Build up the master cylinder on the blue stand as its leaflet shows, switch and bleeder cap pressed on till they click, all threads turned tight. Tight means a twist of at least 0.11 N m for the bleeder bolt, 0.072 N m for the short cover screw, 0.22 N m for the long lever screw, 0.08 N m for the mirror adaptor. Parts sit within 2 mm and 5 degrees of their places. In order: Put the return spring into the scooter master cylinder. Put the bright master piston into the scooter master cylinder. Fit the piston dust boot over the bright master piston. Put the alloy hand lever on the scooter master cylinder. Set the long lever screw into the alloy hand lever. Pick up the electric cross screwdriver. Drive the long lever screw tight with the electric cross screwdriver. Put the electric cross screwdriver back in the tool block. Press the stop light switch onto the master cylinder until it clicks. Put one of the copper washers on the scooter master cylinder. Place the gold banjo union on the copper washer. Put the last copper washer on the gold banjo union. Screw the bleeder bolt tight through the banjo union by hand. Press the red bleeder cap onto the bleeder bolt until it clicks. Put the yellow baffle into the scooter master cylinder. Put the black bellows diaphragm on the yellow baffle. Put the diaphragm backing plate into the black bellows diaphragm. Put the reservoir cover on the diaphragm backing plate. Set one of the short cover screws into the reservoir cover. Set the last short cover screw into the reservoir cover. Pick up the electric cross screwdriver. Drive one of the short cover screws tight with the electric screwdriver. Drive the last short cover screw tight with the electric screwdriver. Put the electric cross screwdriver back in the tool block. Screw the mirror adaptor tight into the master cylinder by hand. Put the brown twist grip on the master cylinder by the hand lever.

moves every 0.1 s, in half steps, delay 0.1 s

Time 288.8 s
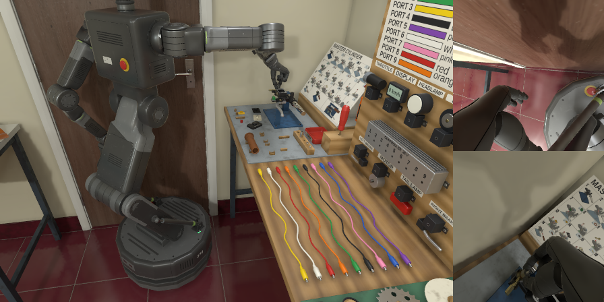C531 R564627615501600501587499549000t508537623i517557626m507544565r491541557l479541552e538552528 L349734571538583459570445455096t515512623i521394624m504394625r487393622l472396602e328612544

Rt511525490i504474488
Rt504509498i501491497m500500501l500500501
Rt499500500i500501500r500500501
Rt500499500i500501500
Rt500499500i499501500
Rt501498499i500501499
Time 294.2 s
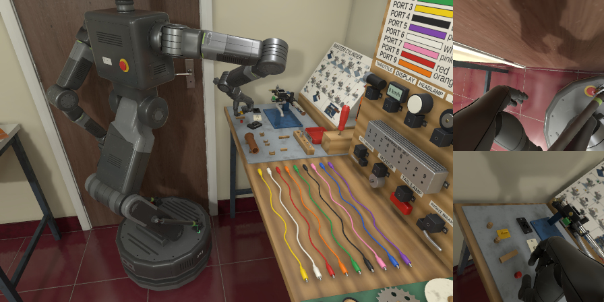C531 R517651577500600500578500563008t517530607i518563608m506543574r490540566l479539560e538562507 L349734570538583459570445454096t515512623i521394624m504394625r487393622l472396602e328612544

hold
hold
R499516503
R499532503497500499500
R499538503
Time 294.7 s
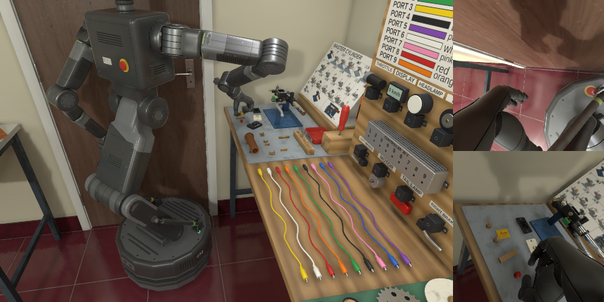C531 R518652577500600500578500563008t517530607i518563608m506543574r490540566l479539560e538563508 L349734570538583459570445454096t515512623i521394624m504394625r487393622l472396602e328612544

R499528503e497520504
R499522503e496520497
R501516502e497514499
R501510502
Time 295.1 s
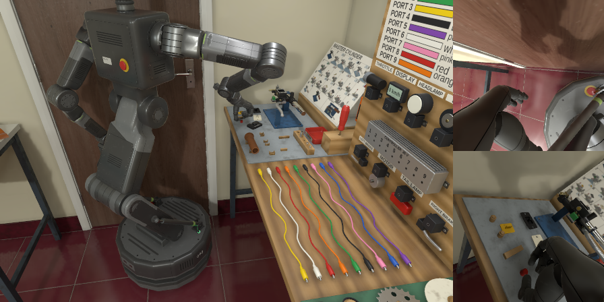C531 R517658577500600499578500563008t517530607i518563608m506543574r490540566l479539560e537567508 L349734570538583459570445455096t515512623i521394624m504394625r487393622l472396602e328612544

hold
R499500503
hold
hold
hold
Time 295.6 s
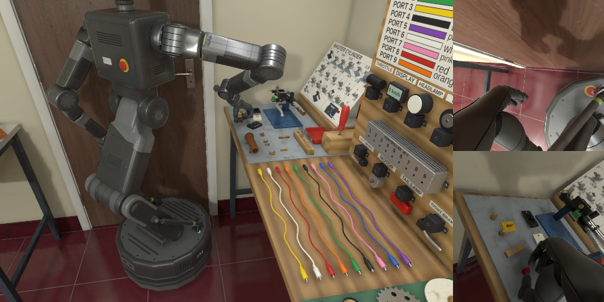C531 R517659577500600499578500563008t517530607i518563608m506543574r490540566l479539560e537567509 L349734570538583459570445455096t515512623i521394624m504394625r487393622l472396602e328612544

Rt500503499i500497500
Rt500505499i500495500
Rt500505500i500495500
Ri500495500
Ri501495500
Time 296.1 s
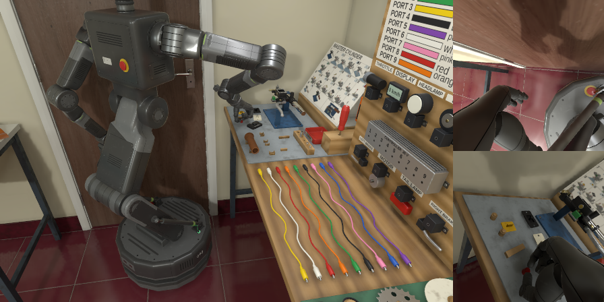C531 R517659577500600499578500563001t517535607i518559608m506543574r490540566l479539560e537567509 L349734570538583459570445455096t515512623i521394624m504394625r487393622l472396602e328612544

Rt500499500i500497500
Rt500499498i500498498
Rt501502497i501497497m500500498r500500498l500500498
Rm501500497r500500497
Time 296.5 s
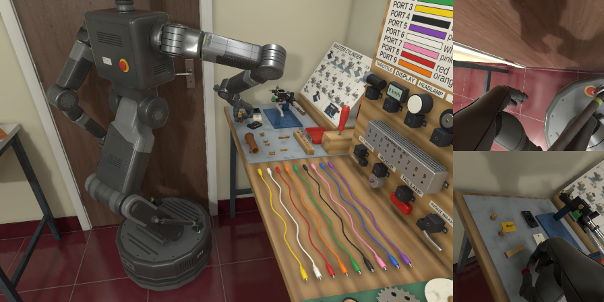C531 R517659577500600499578500563001t517534606i519557607m506543573r490540565l479539559e537567509 L349734570538583459570445455096t515512623i521394624m504394625r487393622l472396602e328612544

Rt501505499i501496499m501500497r500500497l500500497
Rt500505498i500495498m500500497r500500497
Ri500494498m500500497r500500497l501500498
R501498502t501507497i501494497m500500497r500500497l501501498
